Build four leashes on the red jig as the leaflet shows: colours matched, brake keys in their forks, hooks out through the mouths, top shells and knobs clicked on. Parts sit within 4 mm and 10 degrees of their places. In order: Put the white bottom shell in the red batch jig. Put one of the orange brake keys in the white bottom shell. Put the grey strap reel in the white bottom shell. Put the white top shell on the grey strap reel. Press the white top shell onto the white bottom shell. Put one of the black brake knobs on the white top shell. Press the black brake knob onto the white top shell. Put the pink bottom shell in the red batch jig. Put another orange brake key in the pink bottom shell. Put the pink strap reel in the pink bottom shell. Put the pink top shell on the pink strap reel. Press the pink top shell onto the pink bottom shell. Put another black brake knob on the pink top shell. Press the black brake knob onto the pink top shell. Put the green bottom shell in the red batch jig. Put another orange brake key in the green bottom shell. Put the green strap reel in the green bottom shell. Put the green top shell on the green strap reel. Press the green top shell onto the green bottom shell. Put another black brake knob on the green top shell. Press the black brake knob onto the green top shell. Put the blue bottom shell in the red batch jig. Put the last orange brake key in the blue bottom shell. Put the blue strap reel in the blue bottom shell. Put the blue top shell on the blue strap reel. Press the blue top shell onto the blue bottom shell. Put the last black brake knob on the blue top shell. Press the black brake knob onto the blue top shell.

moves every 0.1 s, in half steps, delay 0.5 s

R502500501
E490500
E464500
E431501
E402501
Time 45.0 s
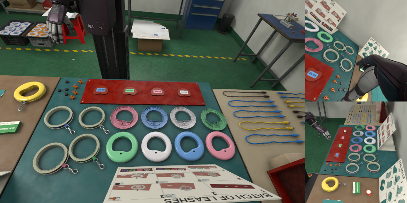C550 R411586408500600500486500401081t513490603i518589604m503590605r489590602l476588586e354523458

E389502
E395501
E420501
E453501
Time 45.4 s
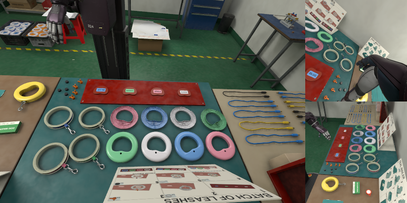C550 R411586408500600500486500401081t513490603i518589604m503590605r489590602l476588586e354523458

hold
hold
hold
hold
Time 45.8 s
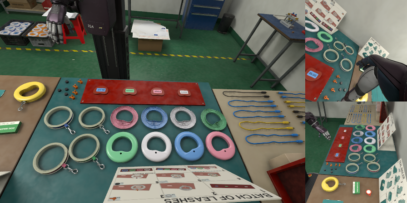C550 R411586408500600500486500401081t513490603i518589604m503590605r489590602l476588586e354523458

hold
hold
hold
Rr500496501
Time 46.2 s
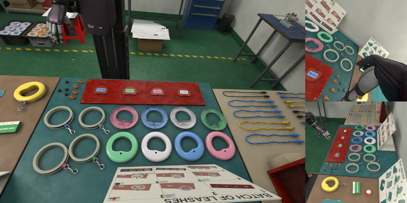C550 R411586408500600500486500401081t513490603i518589604m503590605r489590602l476588586e354523458

Ri501500500m501500500r500476499l501487505
Ri502500500r501449481l504461502
Rm502500500r502449459l506446482
Rr503469456l505459462
Rl503482463
Rr500500489
Rr500501497l501500495
Rr500500498l500500498
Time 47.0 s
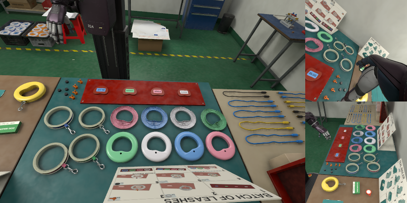C550 R411586408500600500486500401081t513490603i519589604m504590605r488552595l478563591e354523458

R508502498502494501500
R516508489504486501500l500500499
R524514481507476502500l500500499e494528466
R529520471511464501500e491544453
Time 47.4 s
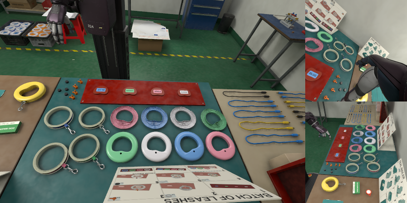C550 R411586408500600500486500401081t513489603i520589604m505590605r492534557l482533553e354523458

R533528461513454501500e490558445
R534534453510448499500e491570440
R533540447508444498500e488584437
R527548442503444495500e489594441
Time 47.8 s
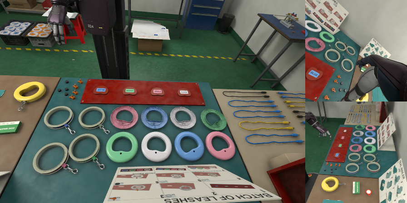C550 R412587407500600502491502400081t513489603i520589604m505590605r492534555l482533551e354524457

R520558438500444494500e489604447
R510566435496446493500e489610455
R501572437493452491500e490608465
R492578444491460492500e491602476
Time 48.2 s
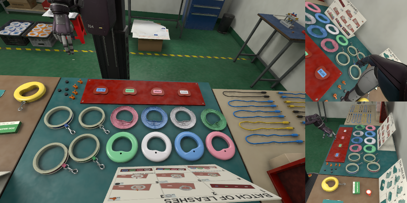C550 R420594398497599510527511404081t513489603i520589604m505590605r492534555l482532550e352541442

R486578452490466495500e492594486
R483570461489474497500e495582491
R485560471491482498500e497566497
R489544482493488498500
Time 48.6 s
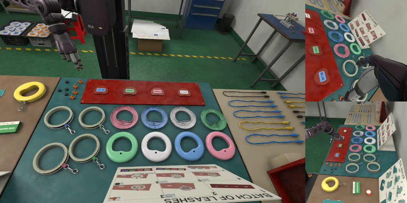C550 R423604386497599510560510420081t513489603i520589604m505590605r492534555l482532550e351557433

R495524491496492499500
R499508498
hold
hold
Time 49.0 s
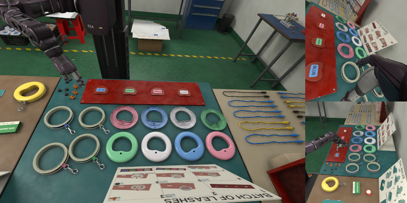C550 R420621375499600503579503438081t513489603i520589604m505590605r492534555l482532550e350577430

hold
hold
hold
R503496503
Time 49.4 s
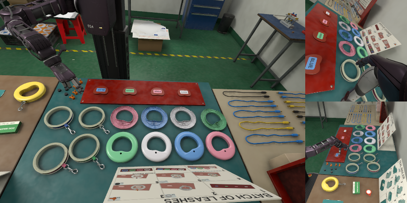C550 R418627372500600500582500443081t513489603i520589604m505590605r492534555l482532550e350583429

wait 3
R502494501
R502480501e500482500
R503464503e500468500
R505456503e500462500
R502462501e500466500
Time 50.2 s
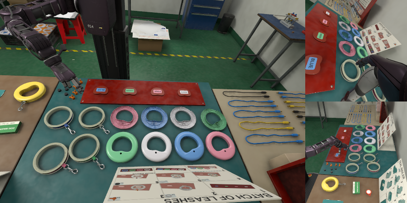C550 R418627372500600500582500443081t513489603i520589604m505590605r492534555l482532550e350583430

R502472501e500470500
Re500482500
Re500494500
hold
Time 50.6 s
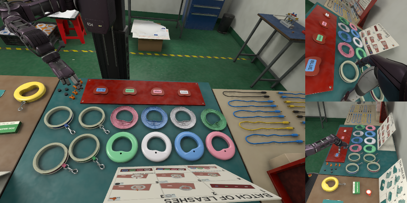C550 R418622373500600500582500443081t513489603i520589604m505590605r492534555l482532550e350580430

hold
hold
R502498501 B500504501
B501512503
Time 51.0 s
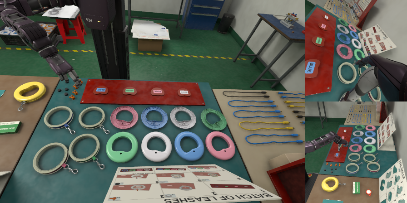C550 R418617372500600500582500443081t513489603i520589604m505590605r492534555l482532550e350573429

B501522506
B502532509
B502541512
B502548514
B503554515
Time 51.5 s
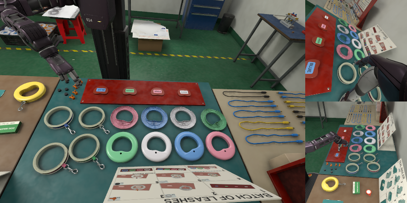C550 R419617372500600500582500443081t513489603i520589604m505590605r492534555l482532550e351573429

B503560516
B503564518
B503567519
B503566519
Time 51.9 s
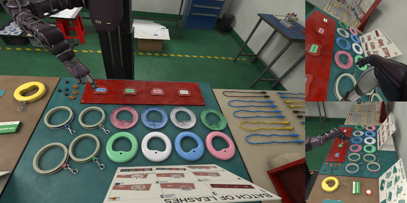C550 R443617369500600500584500446081t513489603i520589604m505590605r492534555l482532550e373573423

B503567519
B503565518
B503560516
B503554515
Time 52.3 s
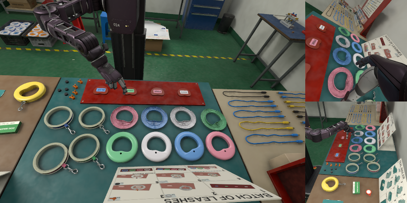C550 R473617365500600500587500450081t513489603i520589604m505590605r492534555l482532550e396573417

B502549514
B502541512
B502533509
B502523506
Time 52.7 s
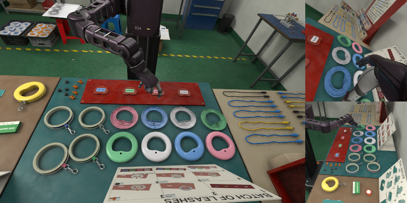C550 R514617363500600500590500456081t513489603i520589604m505590605r492534555l482532550e437573410

B501513504
hold
hold
hold
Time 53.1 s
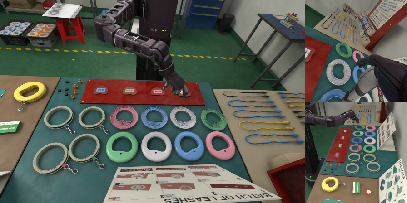C550 R538617363500600500591500459081t513489603i520589604m505590605r492534555l482532550e459573407

hold
hold
hold
hold
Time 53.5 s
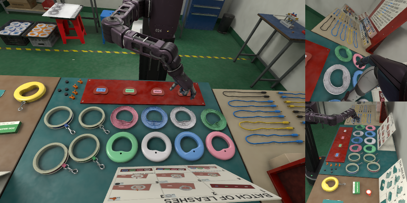C550 R542617363500600500592500460081t513489603i520589604m505590605r492534555l482532550e464573406

R502512504t500503501i500496501m500496500
R502526504t500512501i500485501m500488500
R504544504m500488500
R502558504t500513500i500488500m500488500
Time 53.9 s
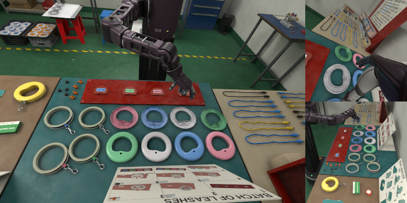C550 R542617363500600500592500460081t513489603i520589604m505590605r492534555l482532550e463573406

R502574504t500510500i500490500m500488500
R502584502t500506500i500495500m500489500
R502586502t500507500i500496500m500495500e510542503
R502578502t500505500
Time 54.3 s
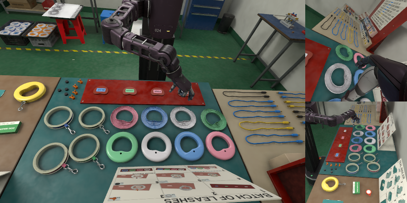C550 R542621363500600500592500460072t513496605i520579606m505582605r492534555l482532550e463575406

R502564504t501520497i500491499m500493498r500500498l501501498
R500552504t500505500i500497500m500496500r500501500l501500500
R500536502t501519496i499490498m500489497r500500498l500500498
R502524500t499492501i500504500m500503501r500500501l500500501
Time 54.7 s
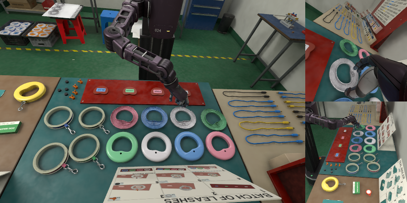C550 R542638364500600501592500460049t513507605i520569606m505568605r492534555l482532550e464584407

R502512502
hold
hold
hold
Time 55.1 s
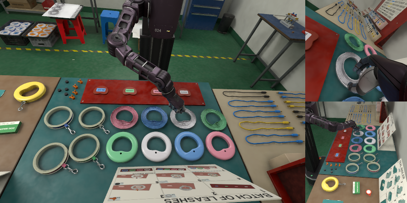C550 R542651364500600500592500460031t513520604i520563605m505564605r492534555l482533549e466591408

R502504502
R502510502
R502516502
R502518502
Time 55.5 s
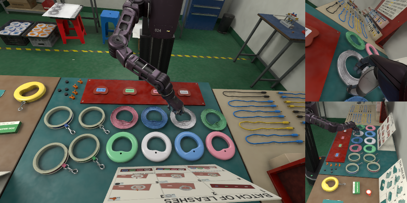C550 R542653364500600500592500460040t512514604i520566605m505566605r492534555l482533550e467593408

R502516502
R502510502
R500506502
R500502502
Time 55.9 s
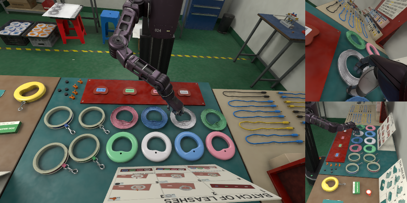C550 R542655364500600500592500460042t512513604i520567605m505567605r492534555l482533550e468595409

hold
R502498502
Rt500506500i500495500m500495500
hold
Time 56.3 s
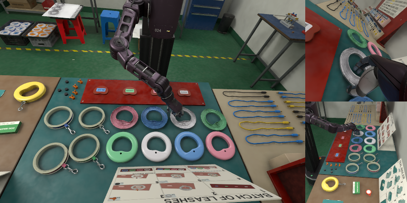C550 R542658364500600500592500460042t512513604i520567605m505567605r492534555l482533550e468596409

Rm500495500
Rt500505500i500496500m500495500
Ri500496500m500495500
Rt500504500i500496500m500495500
Rt500504500i500496500m500495500
Rt500499500i500496500m500500499
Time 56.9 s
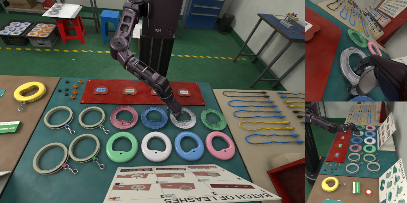C550 R542658364500600500592500460035t512516605i520563605m505563605r492534555l482533550e468596409

Rt500502499i501500500m500499499
Rt501507499i500499500m500497499r500500499l500500499
Rt501513497i500497499m500494499r500500497l500500498
Ri499496499l501500498
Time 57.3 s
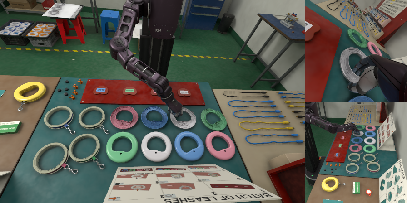C550 R542658364500600500592500460025t512520605i520559605m505558606r492534555l482533550e468596409

R502496502i499495499m499493498l501500498
R502484502i499495499r500500498l501501498
R502470504r500500498
R503452510500502500500r500500498l500500498
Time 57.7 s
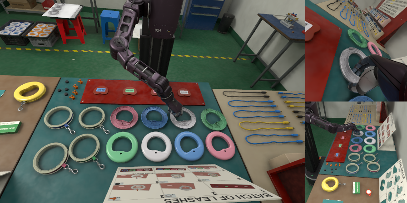C550 R542658364500600500592500460024t512521605i520558605m506557605r492534555l482533550e468596409

R506440522e481460494
R510442547500504500500r500500498l500500498
R515452575500506500500
R518470593500508498500
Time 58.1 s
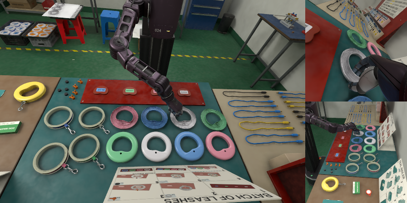C550 R542656364500600500592500460023t513522604i520558605m505557605r492534552l483534547e468596409

R521486597500508498500r500501498l500501498
R521496601500508498500
R521502601500508498500
R521508595500508500500
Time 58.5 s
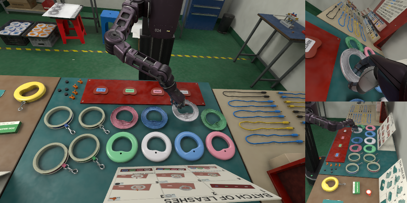C550 R544643373500600500590500457023t513522604i519558605m505557605r492534549l482534545e462587408

R518514585500508500500r499501499e516530503
R516524565
R510532543502502500500
R506532524502502500500
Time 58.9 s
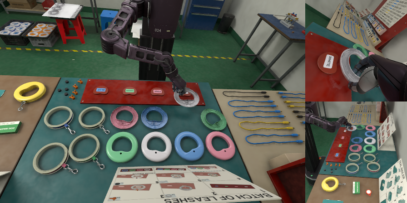C550 R547642391502600499588498452023t513522604i519558605m505557605r492534548l482535543e459588409

R503526508
R502514502
hold
hold
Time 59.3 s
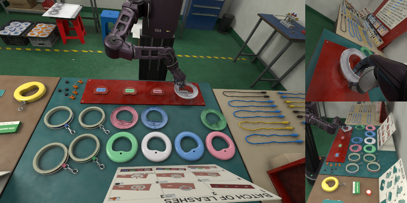C550 R550647407502600499585498448023t513522604i519558605m505557605r491535547l482535543e462597411

hold
hold
R500500500
hold
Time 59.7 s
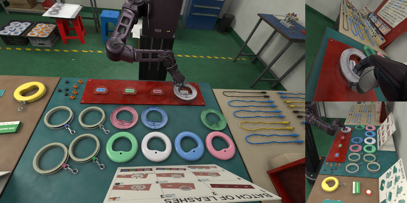C550 R550650408502600499585498447023t513522604i519558605m505557605r491535547l482535543e463600411

R502500500t499510498r500501500
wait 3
R502504502498498500500
R502510502496496500500
R500512502
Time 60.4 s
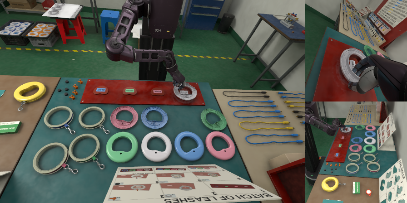C550 R550650408502600499585498447023t512522604i519558605m505557605r491536547l482535543e463600411

R500510502
R502510502
R502510502
R502508502
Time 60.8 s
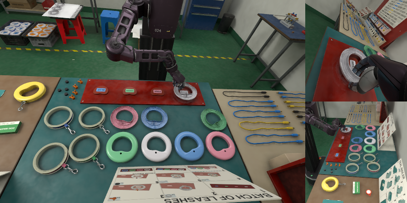C550 R550651408502600498586497449023t511521605i519557605m505557605r491536547l482535543e463600412

Rt502511498m500493497
R502502500
hold
hold
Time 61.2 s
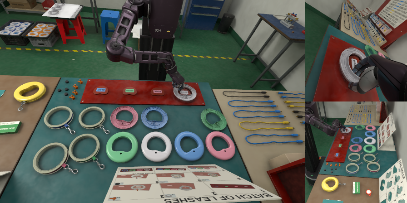C550 R550653408502600497586497449023t511521605i519557605m505557605r491536547l482535543e463601412

hold
Rt500506499i500498500m500497499
Rt499500500i500499500m500499500
Rt500498500i500502500m500502500
